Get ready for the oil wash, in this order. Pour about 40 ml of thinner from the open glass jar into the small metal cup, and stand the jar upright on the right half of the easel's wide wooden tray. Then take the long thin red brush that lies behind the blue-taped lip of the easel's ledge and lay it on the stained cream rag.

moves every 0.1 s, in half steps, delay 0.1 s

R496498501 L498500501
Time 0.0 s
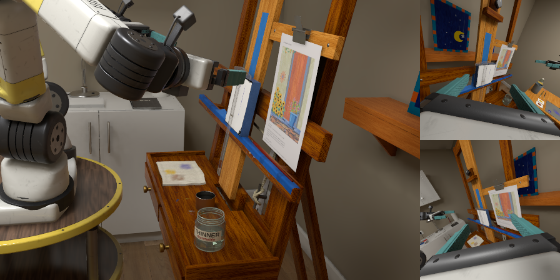C518 R500535472542515589589513456110e409494464 L465542611582524448448494415110e355488589

R497506503498500501500
R497516505496498501500 L496498501
R498536507490496501500
R497560511484494503500
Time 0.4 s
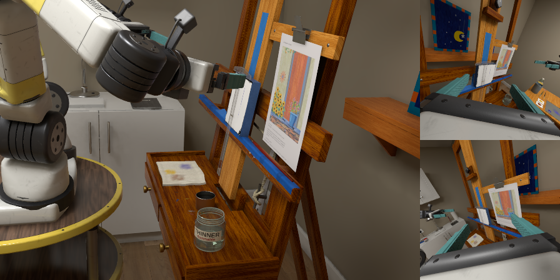C518 R500538472541518589589513456110e409494464 L465542611582524448448494415110e355488589

R496580516480492504500
R495594518476492503500
R495600518472490504500
R495600520472490504500e510510485
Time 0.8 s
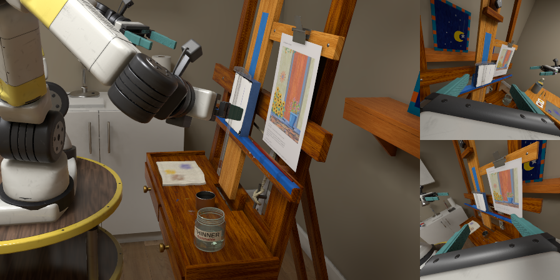C518 R500557476535533588591508460110e411496461 L465542611582524448448494415110e355488589

R495600518472490504500e510510483
R494600516473492506500e515510487
R497600518473492506500e519510488
R495600518472490504500e521510488
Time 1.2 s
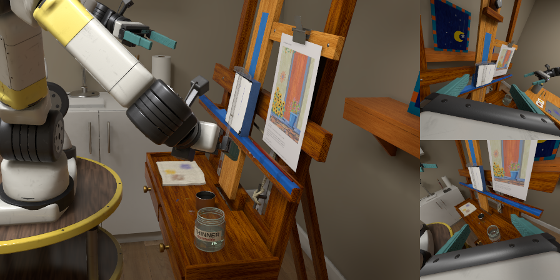C518 R500580480527551581594504466110e413498457 L465542611582524448448494415110e355488589

R495600518472490504500e523512487
R496600516472492504500
R498594521476492505500
R501584531480494504500
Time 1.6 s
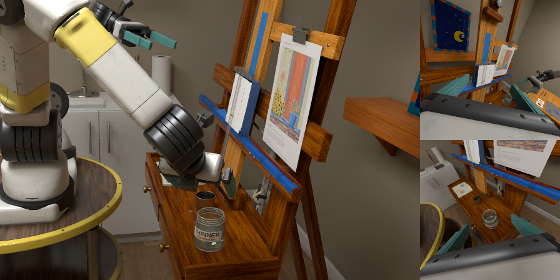C518 R499603484520567571596501473110e419502454 L465542611582524448448494415110e355488589

R504572536486496502500
R507558538
R506544536
R505532532
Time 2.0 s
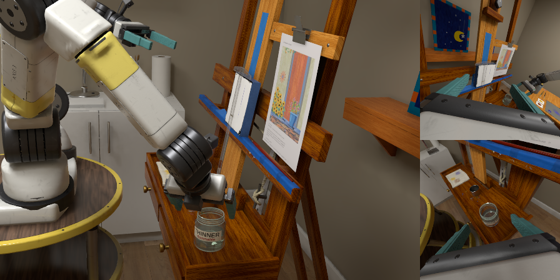C518 R501618492516573567597500476110e426506450 L465542611582524448448494415110e355488588

R502522522e513514488
R502514514e507512490
R500506506
hold
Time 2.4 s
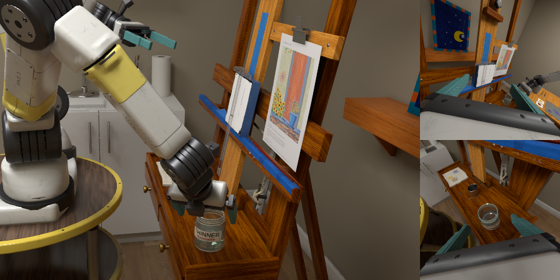C518 R502623496516573567597500476110e430510447 L465542611582524448448494415110e355488588

hold
R498498501
hold
hold
R496498501
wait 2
R499498502
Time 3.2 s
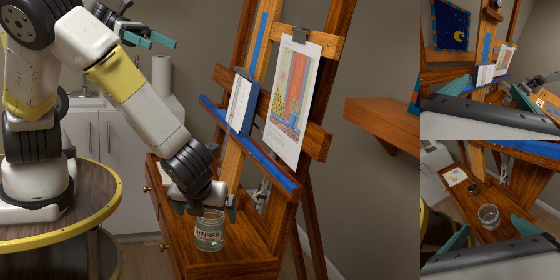C518 R502623497517573567597500476110e430510447 L465542611582524448448494415110e355488589

R500506508
R501520518
R506538534
R509550545498500499500
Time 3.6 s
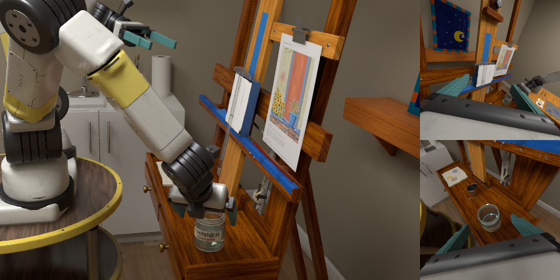C518 R503626499517573567597500476110e432511446 L465542611582524448448494415110e355488589

R509552547
R508548541
R506538534
R504530528
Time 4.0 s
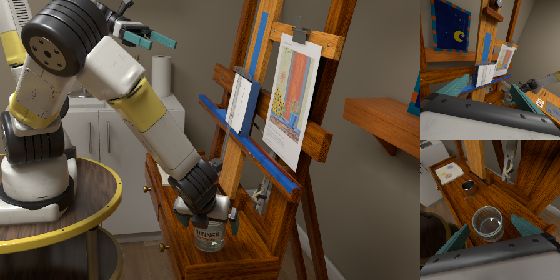C518 R505638509517573566597500476110e441519443 L465542611582524448448494415110e355488588

R502520520
R501512512
hold
hold
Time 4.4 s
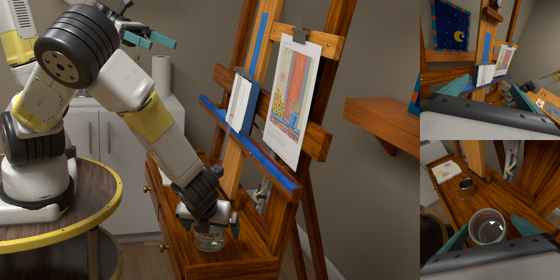C518 R506642513517573566597500476110e446523442 L465542611582524448448494415110e355488588

R498498501500500500460
R496498501500500500460
R498498501500500500460
R498498501
R498498501500500500460
R498498501500500500471
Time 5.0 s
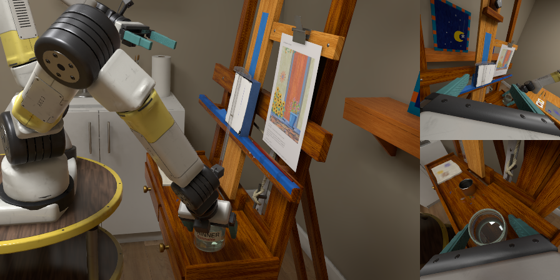C518 R506642513517573566597500476087e446523442 L465542611582524448448494415110e355488588

hold
hold
hold
hold
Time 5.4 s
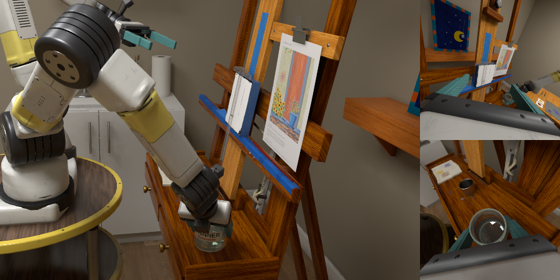C518 R506642513517573566597500476076e446523442 L465542611582524448448494415110e355488588

R498486501
R498472501
R497452503e476464519
R498436507496500499500e472450533
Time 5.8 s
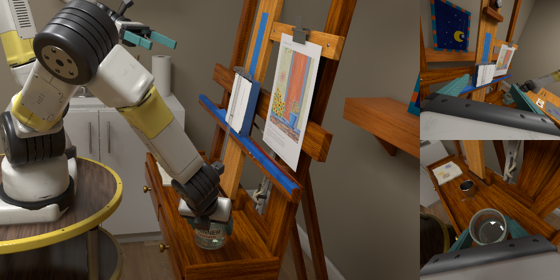C518 R506639513517573566597500476076e445521444 L465542611582524448448494415110e355488588

R500444529487498498500e486440560
R502466551477496494500
R504486563471496494500
R504498565469494494500
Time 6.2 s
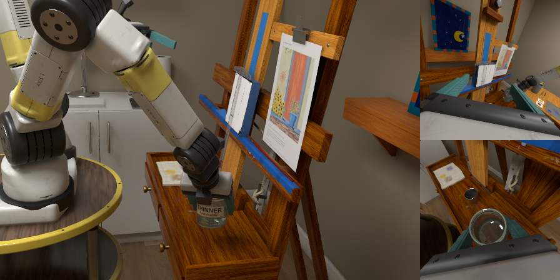C518 R506629519517579559597495477076e441509456 L465542611582524448448494415110e355488588

R503500562469494494500
R503498553473496493500
R503498545477498494500
R502498535482498495500
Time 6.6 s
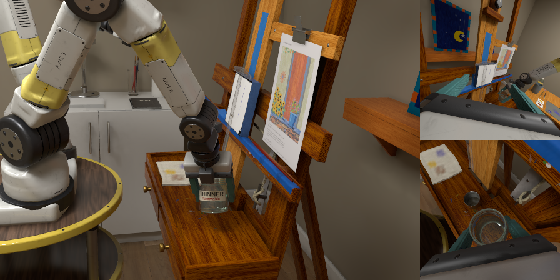C518 R508629533519590540598487483076e446500479 L465542611582524448448494415110e355488588

R501496525489498497500
R498496515493498498500
hold
R498498501
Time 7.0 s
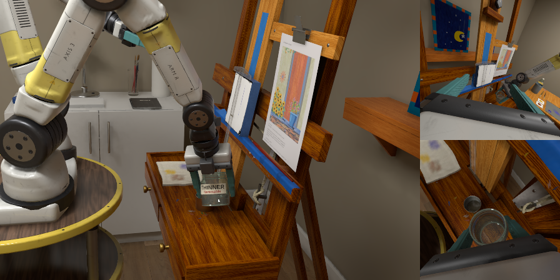C518 R508629539521593531597483486076e446497491 L465542611582524448448494415110e355488588

hold
hold
hold
hold
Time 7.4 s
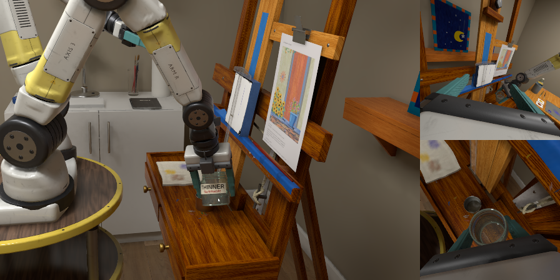C518 R508629539521593531597482486076e447497491 L465542611582524448448494415110e355488588

hold
R498498499
hold
R498498499
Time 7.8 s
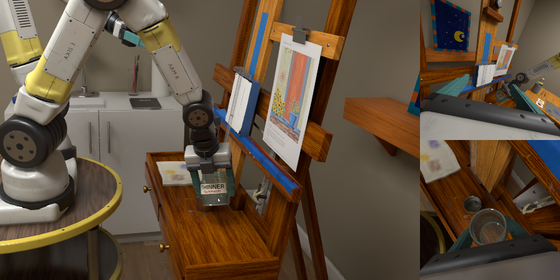C518 R508629539521593531597482486076e447497491 L465542611582524448448494415110e355488588

hold
hold
R498502501494500500500
R497506505487500498500
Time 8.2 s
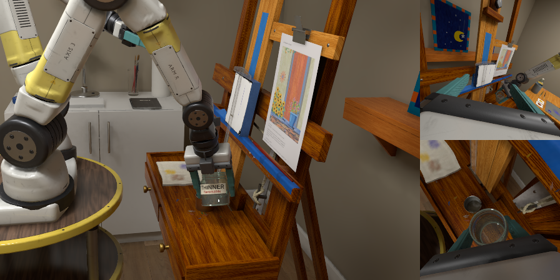C518 R508629539521593531597482486076e447497491 L465542611582524448448494415110e355488588

R495510510482500497500e502494558
R493512512480500495500
R495514512477500494500
R495516512477500494500
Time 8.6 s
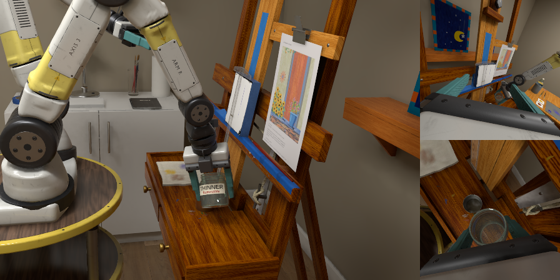C518 R508632541523595520597479489076e447496503 L465542611582524448448494415110e355488588

R495514510475500493500
R496512507473500493500
R496508507473500493500
R497508503473500491500
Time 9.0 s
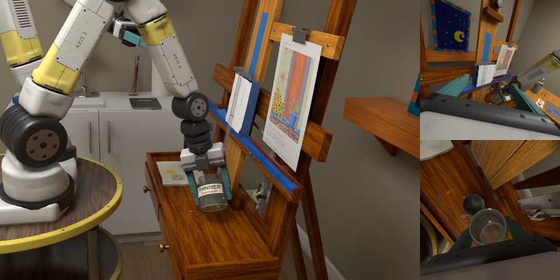C518 R507636543527596502596473493076e444496526 L465542611582524448448494415110e355488588

R498506501471500492500
R500500500471500492500
R499496496473500493500
R498494492476500495500
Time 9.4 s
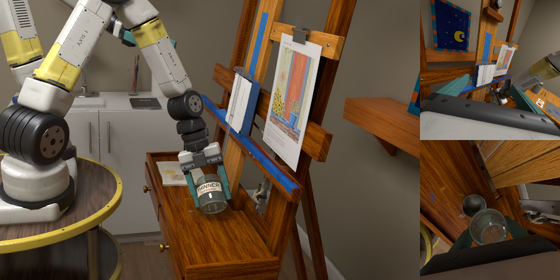C518 R507637544533593482594467500076e436501550 L465542611582524448448494415110e355488588

R502496491479500493500
R501498489482500495500
R501498487482500497500
R499496490484500496500
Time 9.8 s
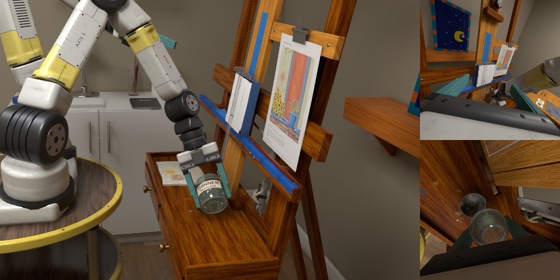C518 R507637543537587467593463506076e430507564 L465542611582524448448494415110e355488588

R498496494486500496500
R498496494489500497500
R499496496493500498500
hold
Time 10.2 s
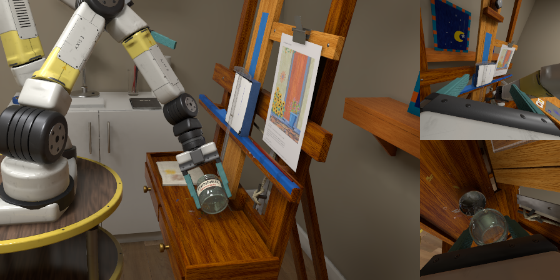C518 R508636541539582458592462510076e426512571 L465542611582524448448494415110e355488588

R498496499498500499500
hold
R498496501500500500500
R499496502
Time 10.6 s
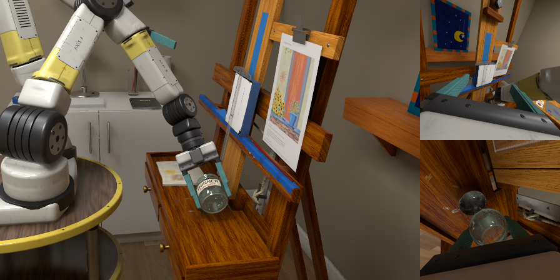C518 R508636541540581456591461511076e425513573 L465542611582524448448494415110e355488588

R497498503
R497498503506500500500
R497500505513500502500
R497502503523500506500
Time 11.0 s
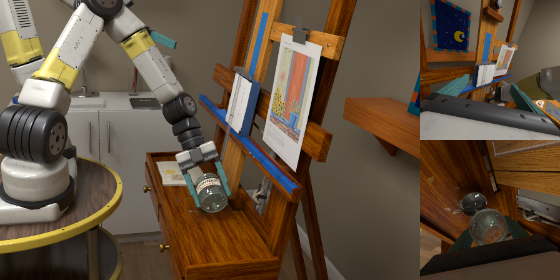C518 R507636542539582458592461510076e425512572 L465542611582524448448494415110e355488588

R497504503529500508500
R497504503534500509500
R497502503534500509500
R496496501534500509500
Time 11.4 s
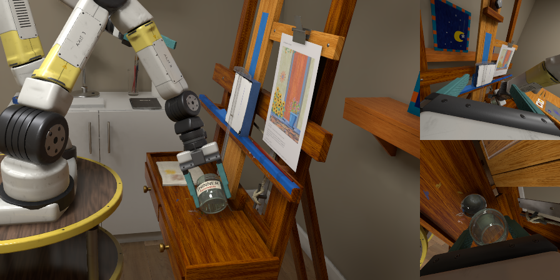C518 R507637544535591476594465502076e433504556 L465542611582524448448494415110e355488588

R498490499534500509500
R500486492532500510500
R501484489531500508500
R501480489529500506500
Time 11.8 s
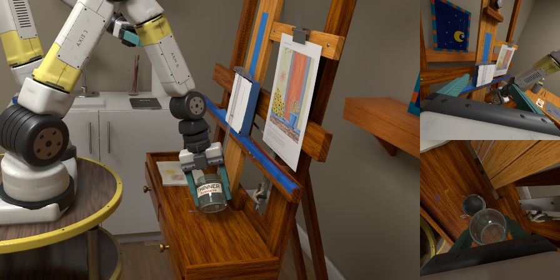C518 R507636543528596499596472494076e443496530 L465542611582524448448494415110e355488588

R501478487527500507500
R500478485525500507500
R502480485523500506500
R502480487522500504500
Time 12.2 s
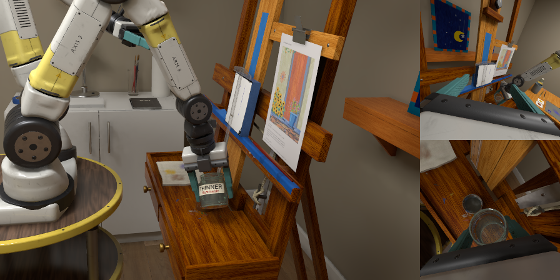C518 R508632541524595519597478488076e446495505 L465542611582524448447494415110e355488588

R501484489518500503500
R500490494511498503500
hold
R498498499
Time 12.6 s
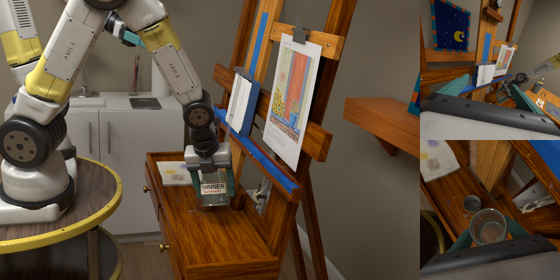C518 R508629538521593531598482486076e447497491 L465542611582524448448494415110e355488589

hold
hold
R493498498507498502500
R491498496514496504500
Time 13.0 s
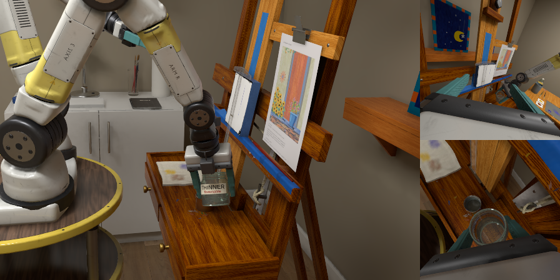C518 R508629538521593531598483487076e447497490 L465542611582524448448494415110e355488588

R488498493523492508500
R486496494530490510500
R483496492532490510500
R481498493532488510500
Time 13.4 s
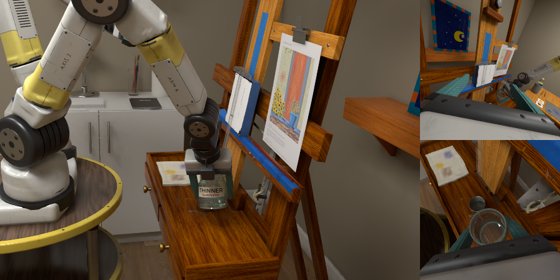C518 R506629537513587547599490490076e449503475 L465542611582524448448494415110e355488588

R484508494532488510500
R486522494527490509500
R491536496516496506500
R495544497
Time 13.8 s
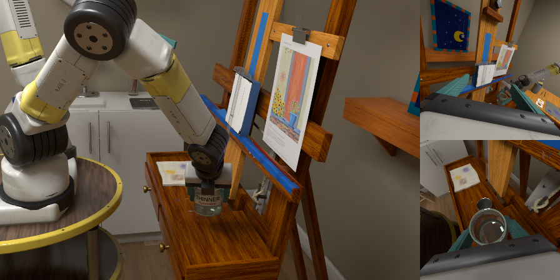C518 R503632536503575566600499497076e453516456 L465542611582524448447494415110e355488589

R496538501500500500500
R496526501
R498518499
R498512499500500500522
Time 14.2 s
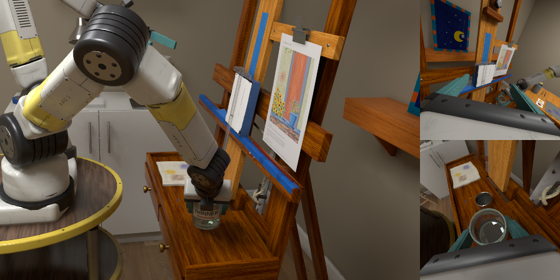C518 R502640536502573568600500497076e457524452 L465542611582524448448494415110e355488588

R498506501
hold
hold
hold
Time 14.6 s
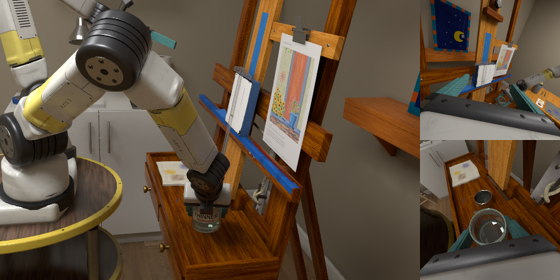C518 R502642536502573568600500497084e458525451 L465542611582524448448494415110e355488588

hold
hold
hold
R498484499
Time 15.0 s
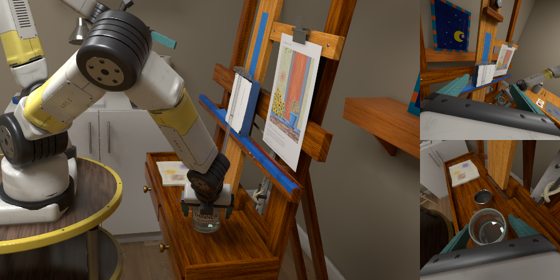C518 R502642536502573568600500497098e459526451 L465542611582524448448494415110e355488588

R498468499
R497442497
R498418494500500500460
R500404492499498498460
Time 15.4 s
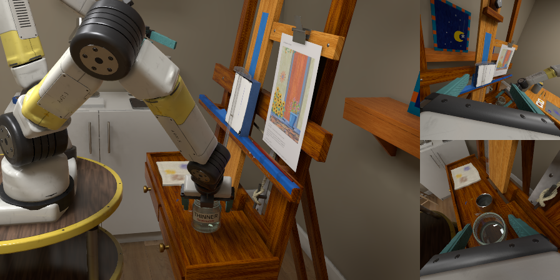C518 R502635535502573568600500497098e454520453 L465542611582524448448494415110e355488588

R505398488499496496460
R516398483497488490500
R527402478496482485500
R532404474494480481460e462468526
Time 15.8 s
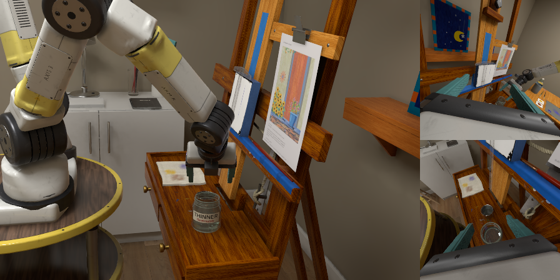C518 R504613533502574567600496501077e441505462 L465542611582524448448494415110e355488588

R536404473494480481474e469476522
R538408474493480481500e482484518
R544418481493482483500
R556446492497488488500
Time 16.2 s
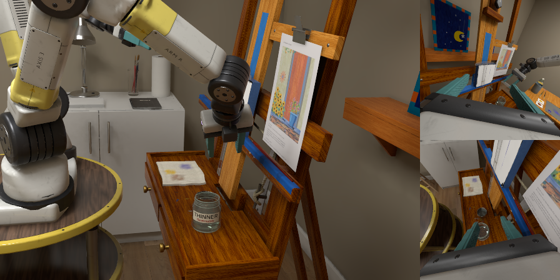C518 R512592527503578563597482517058e434498468 L465542611582524448448494415110e355488588

R566474504498494494500
R559492510
R545498512
R529500508
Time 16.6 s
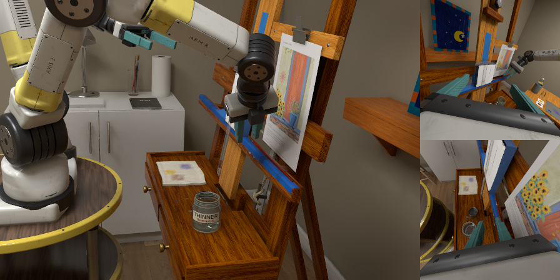C518 R525585527503579561595478523032e442502467 L465542611582524448448494415110e355488588

R518500503
R507498502
R501498502
hold
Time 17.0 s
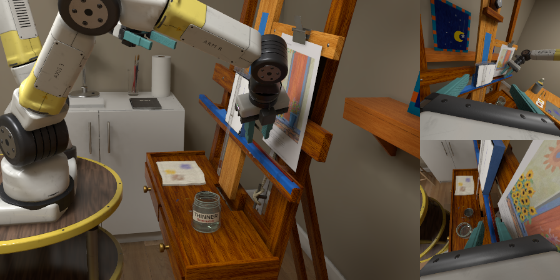C518 R530585528503579561595478523032e446505467 L465542611582524448448494415110e355488588

hold
R500508500
R502518501
R503526503
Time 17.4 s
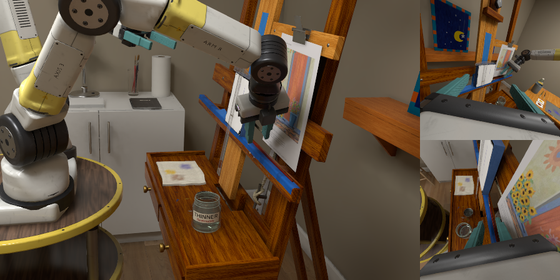C518 R531586528504579561595478523032e446505467 L465542611582524448448494415110e355488588

R503528503
R504522501499500498500
R502516501
R501512502
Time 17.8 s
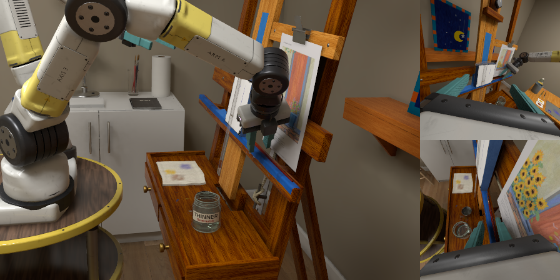C518 R532591529504579561595477523032e449507466 L465542611582524448448494415110e355488588

R500508500
R498504501
hold
hold
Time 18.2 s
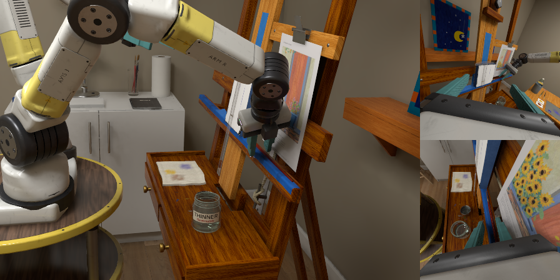C518 R533593529504579561595477523032e450508465 L465542611582524448448494415110e355488588

R498500501500500500469
hold
hold
hold
